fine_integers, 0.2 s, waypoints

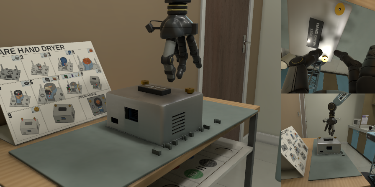R 628 -61 182, 1 0 -100, 31 -95 0, 36, tips 0 -31 176, 30 124 157, 0 29 178, -30 124 158. Camera 12 625 339, 73 -64 -24, -66 -75 -1
62784,-6111,18194,31034,4861,99,3587,0,-3055,17565,3034,12435,15737,0,2861,17841,-3034,12404,15764

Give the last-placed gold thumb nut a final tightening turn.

59756,-6417,17866,30853,5937,-8,3547,0,-3008,17517,3034,12437,15752,0,2848,17847,-3034,12430,15758
